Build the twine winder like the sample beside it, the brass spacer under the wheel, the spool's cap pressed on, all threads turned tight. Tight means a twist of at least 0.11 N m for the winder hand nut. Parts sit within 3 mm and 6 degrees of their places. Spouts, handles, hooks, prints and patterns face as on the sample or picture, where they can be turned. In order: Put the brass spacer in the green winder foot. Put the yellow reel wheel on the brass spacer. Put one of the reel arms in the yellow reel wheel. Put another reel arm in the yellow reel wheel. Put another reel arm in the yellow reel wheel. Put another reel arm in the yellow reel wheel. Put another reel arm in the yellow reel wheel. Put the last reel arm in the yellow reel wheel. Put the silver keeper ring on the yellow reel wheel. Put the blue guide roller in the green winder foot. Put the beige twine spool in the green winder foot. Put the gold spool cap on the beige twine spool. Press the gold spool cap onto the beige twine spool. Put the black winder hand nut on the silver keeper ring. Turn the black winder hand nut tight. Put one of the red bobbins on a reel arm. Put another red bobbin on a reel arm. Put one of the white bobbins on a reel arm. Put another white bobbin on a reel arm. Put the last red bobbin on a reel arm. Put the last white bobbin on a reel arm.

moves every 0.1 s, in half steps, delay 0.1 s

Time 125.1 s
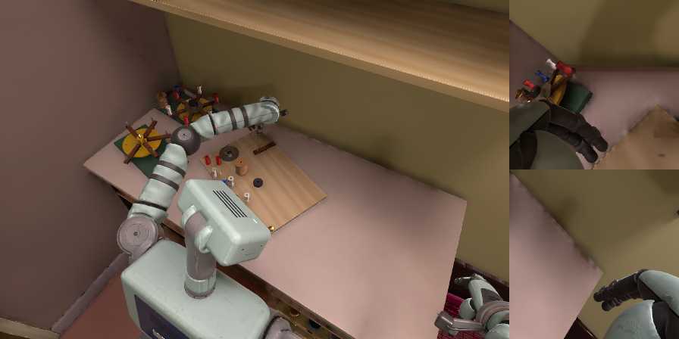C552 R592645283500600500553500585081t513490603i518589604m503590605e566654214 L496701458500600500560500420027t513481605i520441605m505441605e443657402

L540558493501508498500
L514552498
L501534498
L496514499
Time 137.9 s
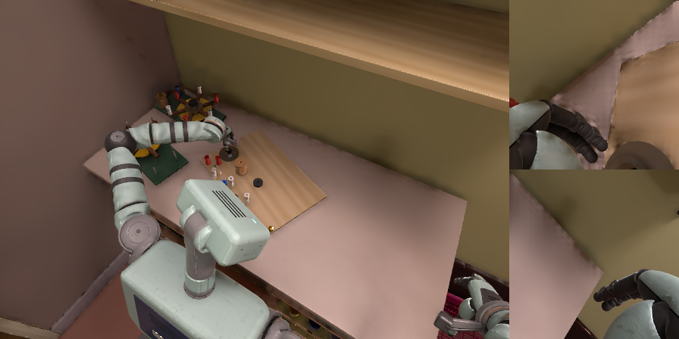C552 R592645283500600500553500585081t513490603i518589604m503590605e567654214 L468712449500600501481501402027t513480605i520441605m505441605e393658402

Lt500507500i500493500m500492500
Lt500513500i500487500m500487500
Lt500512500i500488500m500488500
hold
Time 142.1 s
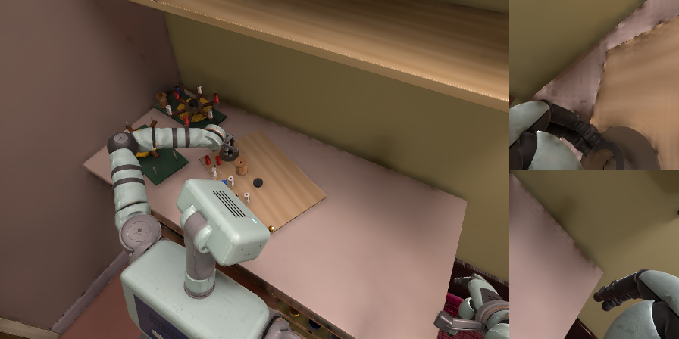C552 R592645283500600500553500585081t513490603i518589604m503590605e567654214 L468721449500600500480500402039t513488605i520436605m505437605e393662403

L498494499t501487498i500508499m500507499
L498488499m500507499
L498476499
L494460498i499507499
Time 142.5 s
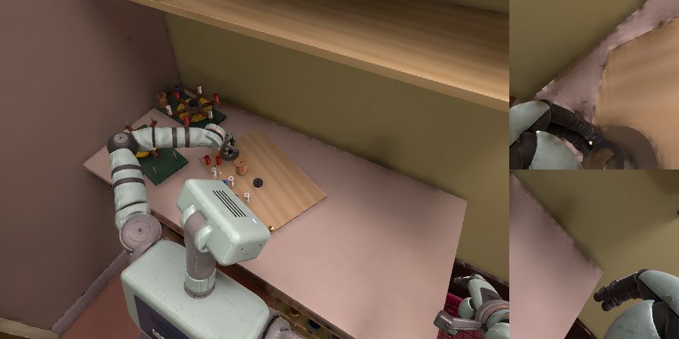C552 R592645283500600500553500585081t513490603i518589604m503590605e567654214 L468721449500600500480500402037t513487604i520437605m505437605e393662403

L477440500500502500500
L456432502500504500500
L428442506500508500500
L404458511500512500500
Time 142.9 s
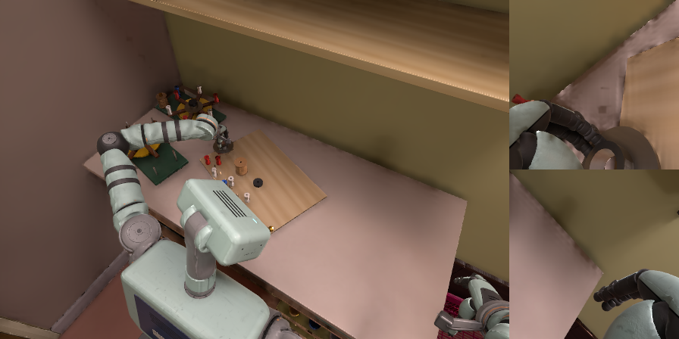C552 R592645283500600500553500585081t513490603i518589604m503590605e566654214 L461709450500600500478500403037t513487605i520437606m505437606e388658399

L388470513500512500500
L385476514500512500500
L385476514500512500500
L385476514499512502500
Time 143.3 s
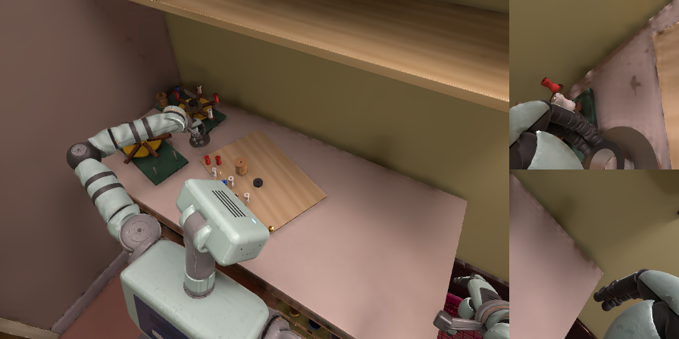C552 R591645283500600500553500585081t513490603i518589604m503590605e566654214 L437703453501600500468500405037t513487605i520437606m505437606e371657387

L386476512499512502500
L385476514500512500500
L385474514502512501500
L386476512500512503500e477506470
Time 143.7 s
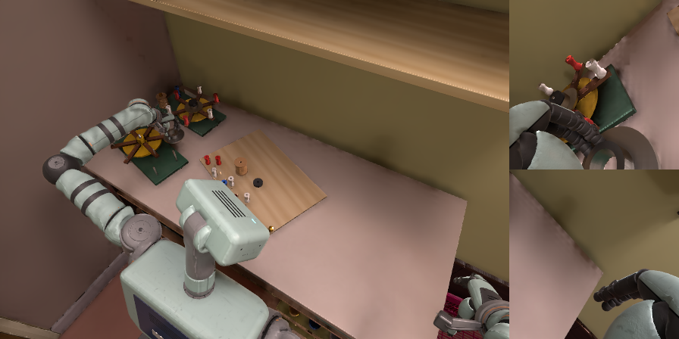C552 R591645283500600500553500585081t513490603i518589604m503590605e567654214 L411699456501600500460500408037t513487605i520437606m505437606e360655375

L386476512499514502500e484510481
L390476513500514500500e491506488
L402484511502510501500
L421494508502508501500
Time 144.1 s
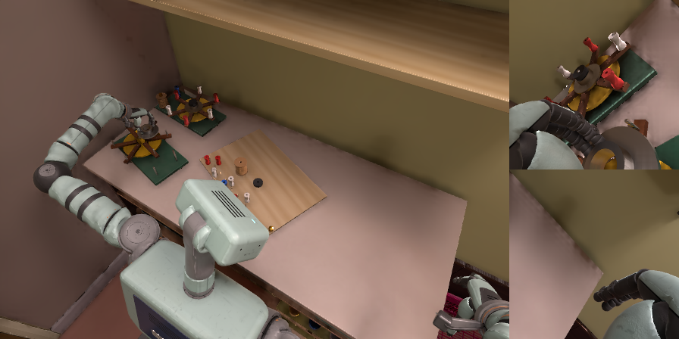C552 R591645283500600500553500585081t513490603i518589604m503590605e567654214 L386695459501600500451500413037t513487605i520437606m505437606e356656369

L449506504500506503500
L476512499
L491506498
hold
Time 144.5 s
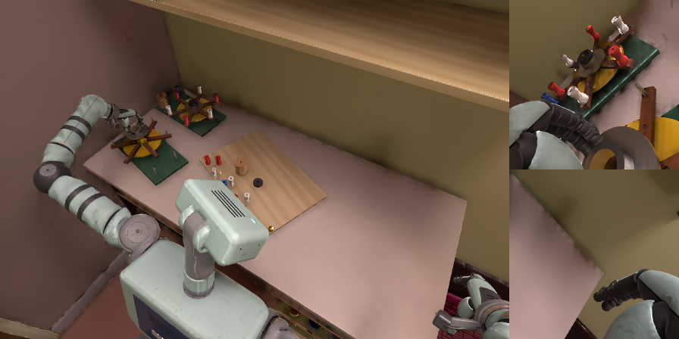C552 R591645284500600500553500585081t513490603i518589604m503590605e567654214 L376697460500600500448500415037t513487605i520437606m505437606e356657369

hold
L501494496
hold
L502502497
L504514498501500498500
L502522497
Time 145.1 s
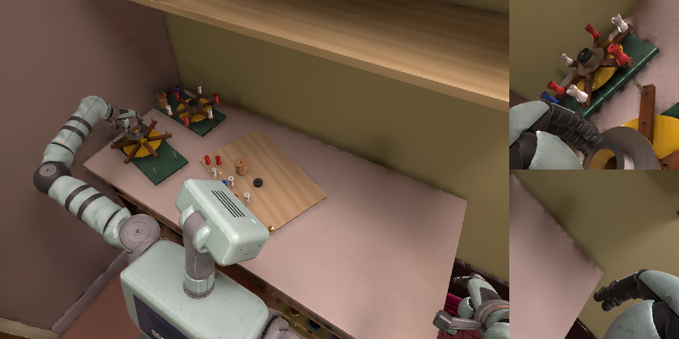C552 R591645283500600500553500585081t513490603i518589604m503590605e567654214 L376698460500600500448500415037t513487605i520437606m505437606e356657369

L501524496
L501520496
L500514497
L500508497
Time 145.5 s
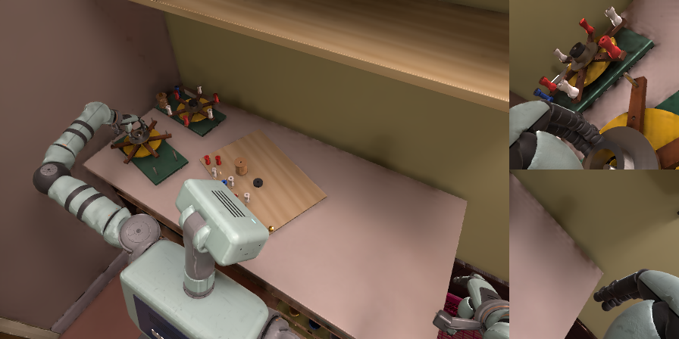C552 R591645284500600500553500585081t513490603i518589604m503590605e567654214 L377704460500600500448500415037t513487605i520437606m505437606e355657368

L500508497t499487498
L501508498
L502506497
L501504496
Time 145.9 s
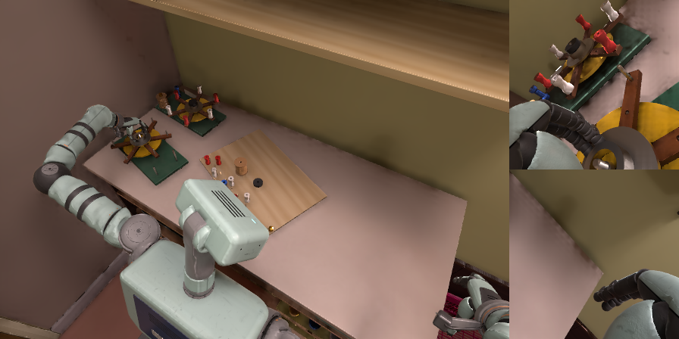C552 R591645284500600500553500585081t513490603i518589604m503590605e567654214 L376707460500600500448500415037t512487604i520437606m505437606e355657369

hold
L500494497
hold
Lt502487499m500507498
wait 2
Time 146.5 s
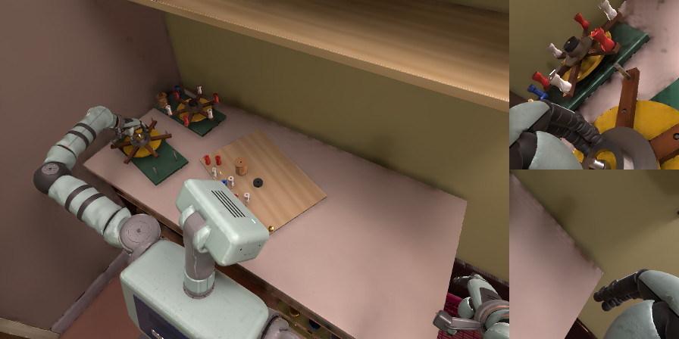C552 R591645284500600500553500585081t513490603i518589604m503590605e567654214 L377709460501600500448501415037t512487605i520437605m505437606e355657369

L502496497
hold
hold
hold
L501496496500498500500
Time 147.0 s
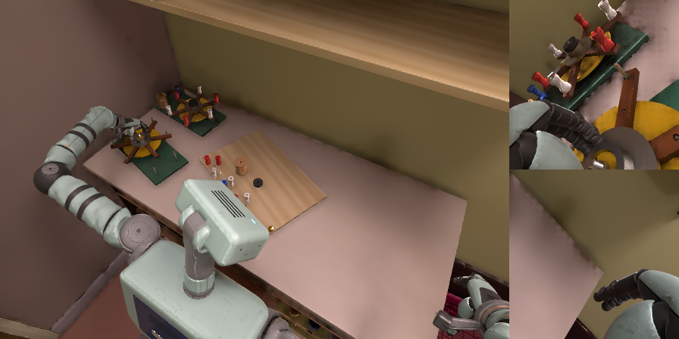C552 R591645283500600500553500585081t513490603i518589604m503590605e567654214 L377709460500600500448500415037t512487605i520437605m505437605e355657369

L501496496500496500500
L500496497500496500500
hold
hold
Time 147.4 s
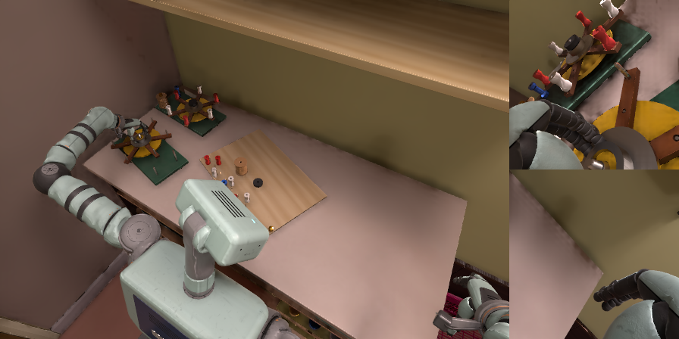C552 R591645283500600500553500585081t513490603i518589604m503590605e567654214 L377709460500600500450500413037t512487605i520437605m505437605e355657368

hold
L500496497502498501500
L500496497502496501500
hold
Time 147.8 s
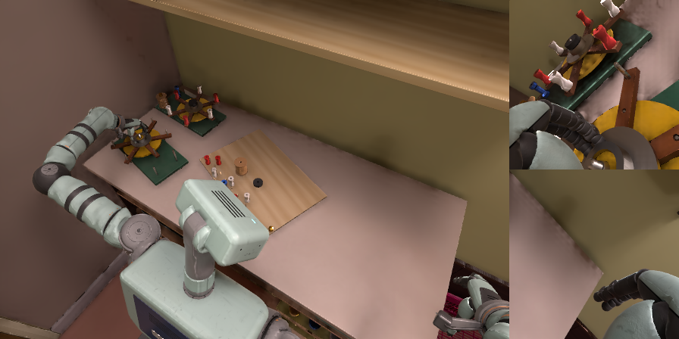C552 R591645283500600500553500585081t513490603i518589604m503590605e567654214 L377709460500600501451500413037t512487605i520437605m505437605e355657368

L500496497500498500500
hold
Lt503487498
hold
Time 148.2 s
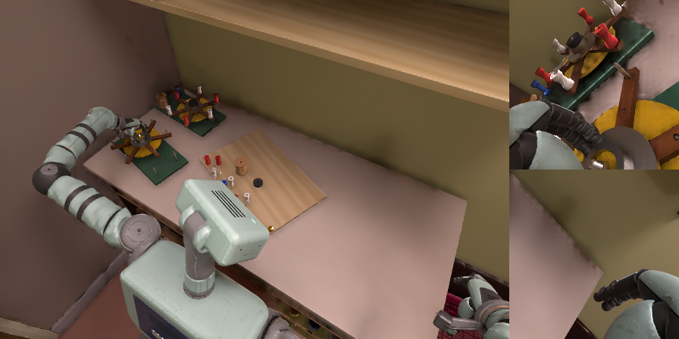C552 R591645283500600500553500585081t513490603i518589604m503590605e567654214 L377709460500600500452500412037t512487605i520437605m505437605e355657368

hold
L500498497t501493499i499504499m500504499
Lt499500500i500501500m500501500
Lt499501500i500499500m500499500
Lt500502500i500498500m500498500
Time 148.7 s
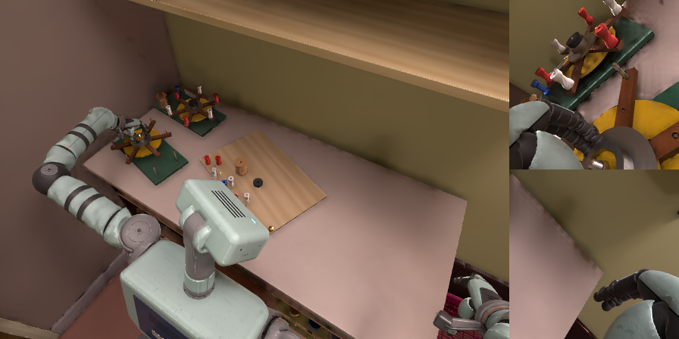C552 R591645283500600500553500585081t513490603i518589604m503590605e567654214 L377709460500600500452500412040t512488605i520436606m505436606e355657368

Lt500502500i500498500m500498500
Lt500503500i500497500m500497500
Lt500507500i500492500m500492500
L501496498t500505500m500492500
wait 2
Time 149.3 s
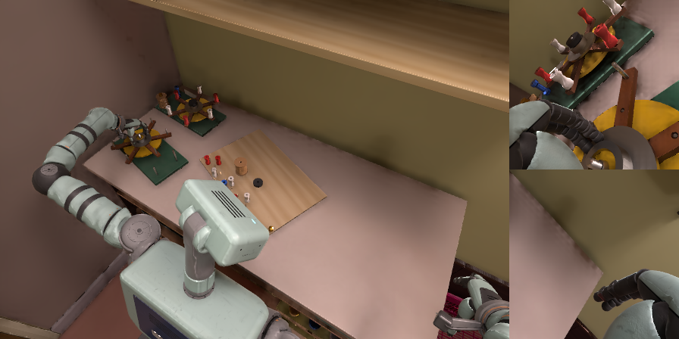C552 R591645283500600500553500585081t513490603i518589604m503590605e567654214 L377709460500600500452500412053t512494605i520429606m505429606e355657368

hold
hold
L500488497
L501474496
L515462486501506498500
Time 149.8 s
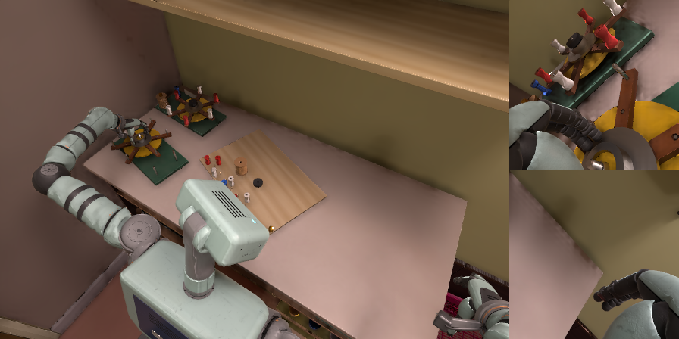C552 R591645283500600500553500585081t513490603i518589604m503590605e567654214 L377708460500600500452500412056t512495605i520427606m505427606e355657368

L538456473500514500500
L561464458500522500500e492504487
L581480446500528500500e491506486
L593492440498532499500e494504491
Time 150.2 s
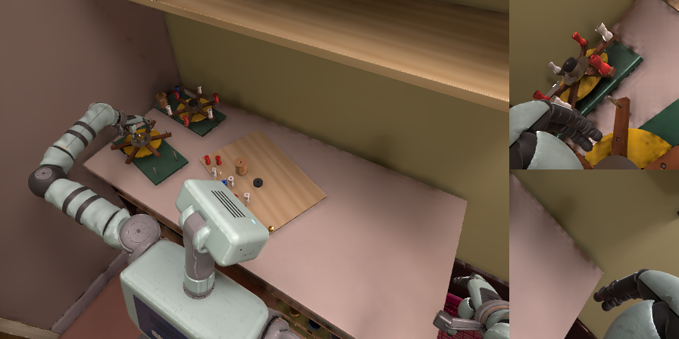C552 R591645283500600500553500585081t513490603i518589604m503590605e567654214 L385701454500600501444501417056t512495605i520427606m505427606e354657365

L594496438498534499500
L595498436498534499500
L595498436498534499500
L595498436498534499500
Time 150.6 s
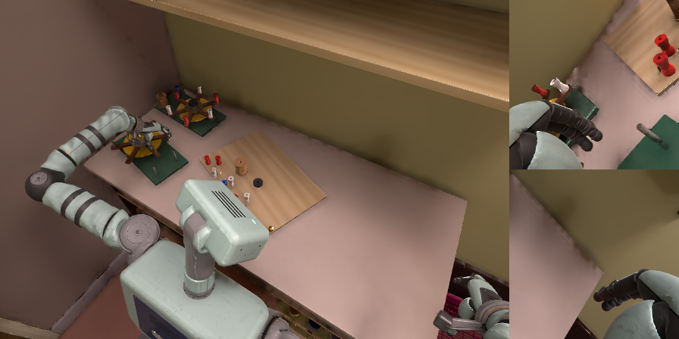C552 R591645283500600500553500585081t513490603i518589604m503590605e567654214 L406700441500600501425500434056t512495605i520427606m505427606e353657363

L596498435498534499500
L595498436500534497500
L595498436500536497500
L595498436498536499500
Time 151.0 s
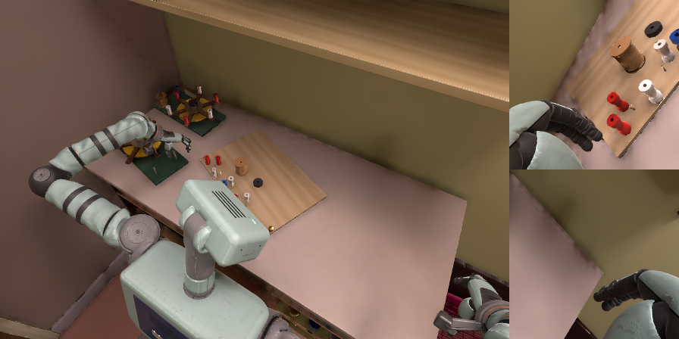C552 R591645283500600500553500585081t513490603i518589604m503590605e567654214 L425700429499600501412500452056t512495605i520427606m505427606e355656367

L597498438498534499500
L595498436498534499500
L595498436498534499500
L587500440498530499500
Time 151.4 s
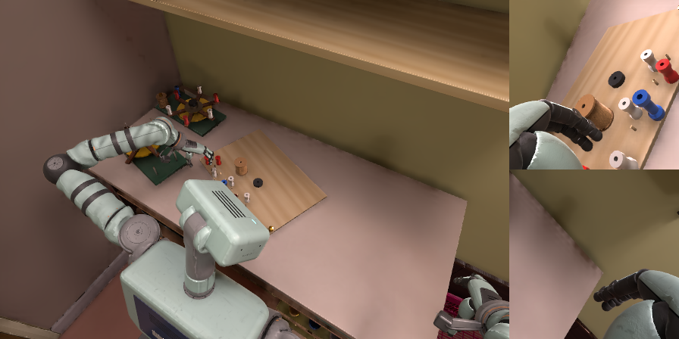C552 R591645283500600500553500585081t513490603i518589604m503590605e567654214 L449700414499600501402500480056t512495605i520427606m505427606e362655377

L574502448498526499500e551492548
L553506462500520497500
L532512477500512497500
L514512488500506500500
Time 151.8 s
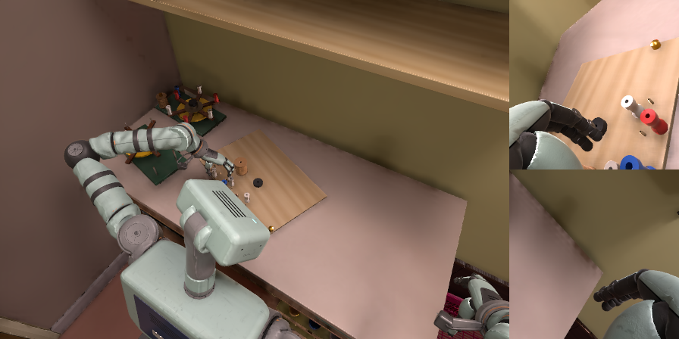C552 R592645283500600500553500585081t513490603i518589604m503590605e567654214 L466701404500600500400500500056t512495605i520427606m505427606e372654387

L502504497
L498500499
hold
hold
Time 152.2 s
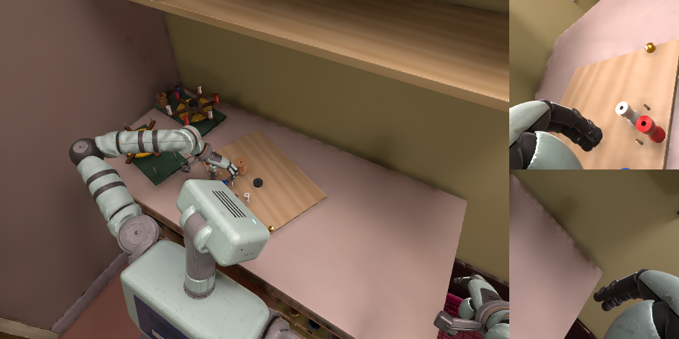C552 R591645283500600500553500585081t513490603i518589604m503590605e567654214 L468703402499600500400499503056t512495605i520427606m505427606e374654389

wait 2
L497498500
hold
L497496500
hold
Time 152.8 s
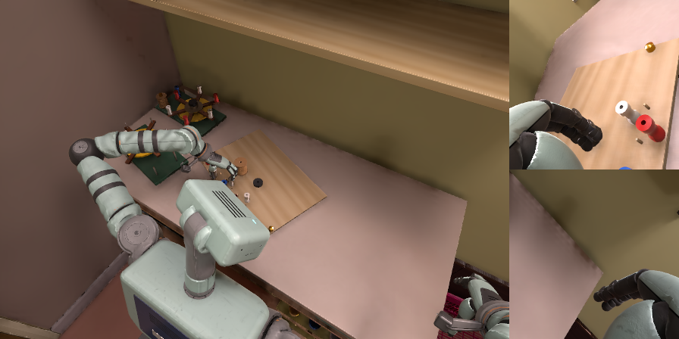C552 R591645283500600500553500585081t513490603i518589604m503590605e567654214 L467703403500600500400500502056t512495605i520427606m505427606e373654389

hold
L498508499i500502500m500503500
L497520500t500494500i500508500m500509500
L496528502t500490500i500510500m500507500
L497532500500500497500i500505500m500505500
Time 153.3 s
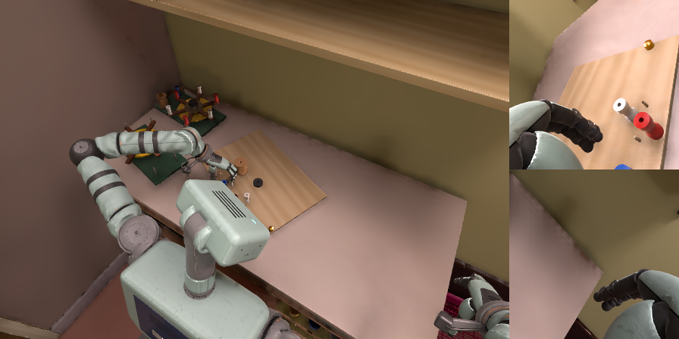C552 R592645283500600500553500585081t513490603i518589604m503590605e567654214 L467706403500600500400500503052t512494605i520429606m505430606e373655389

L500528500t500502500
L498518499t501498499i499504499m500505499
L498508499t500499500i500502500m500503500
Lt500496500m500502500
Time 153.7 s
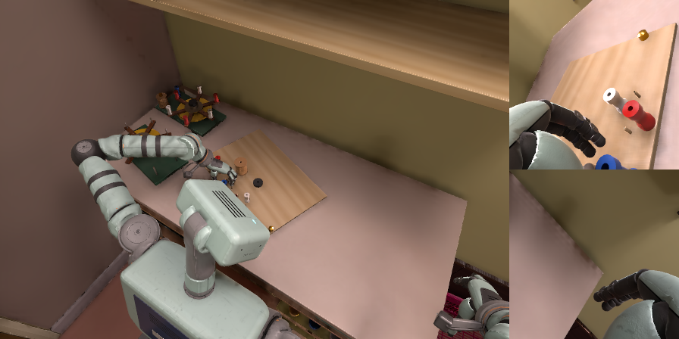C552 R591645283500600500553500585081t513490603i518589604m503590605e567654214 L467712403501600500400501503041t512489605i520435606m505434606e374656390

Lt500497500i500501500m500502500
Li500501500m500500499
Lt500497500i500503500m500503500
Lt500492500i500508500m500508500
Lt500488500i500512500m500511500
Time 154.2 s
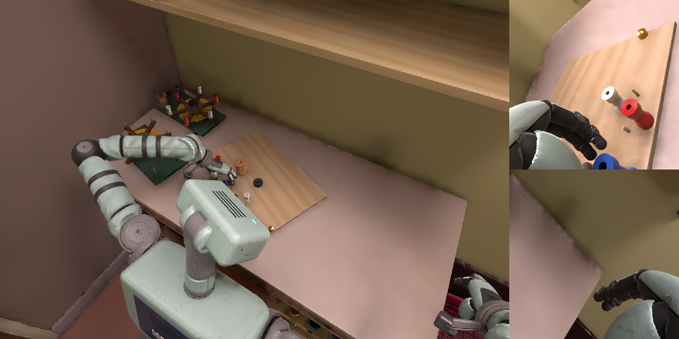C552 R591645283500600500553500585081t513490603i518589604m503590605e567654214 L467712403501600500400501503032t513484605i520439605m505439605e374656390

Lt500495500i500504500m500503500
Lt500494498i499503499m500502499
Lt501491497i499503498m500503498
Lt501489497i499505498m500505498
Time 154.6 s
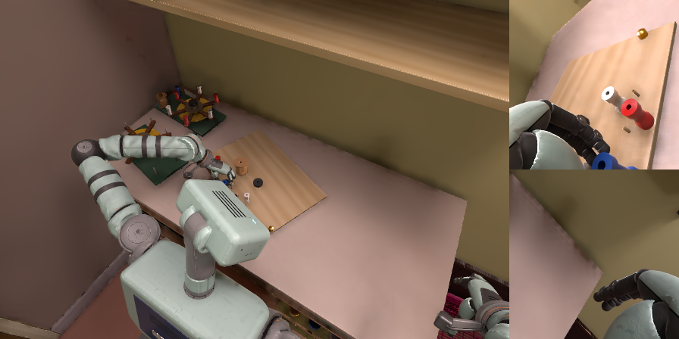C552 R591645283500600500553500585081t513490603i518589604m503590605e567654214 L467712403501600500400501503018t513476604i520446605m505445605e374656390

Lt501491498
hold
hold
hold
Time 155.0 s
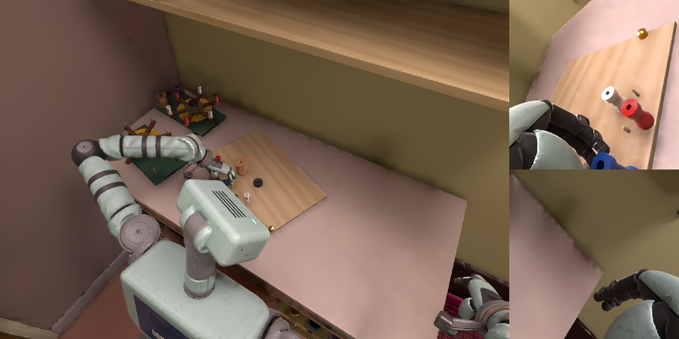C552 R591645283500600500553500585081t513490603i518589604m503590605e567654214 L467712403501600500400501503016t513475604i520446605m505446605e374656390

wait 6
L498494499
L496490499
L490482500500498500500
L480474503500496500500
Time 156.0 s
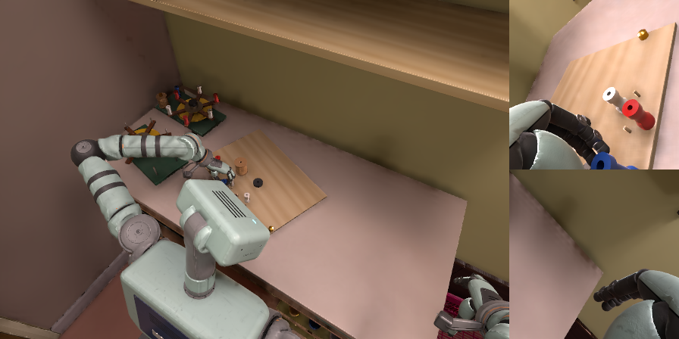C552 R592645283500600500553500585081t513490603i518589604m503590605e567654214 L467711404501600500400501502016t513475604i520446605m505446605e373656390

L457472510500492500500
L431472518500486500500
L410474523500480500500
L400476527500478500500
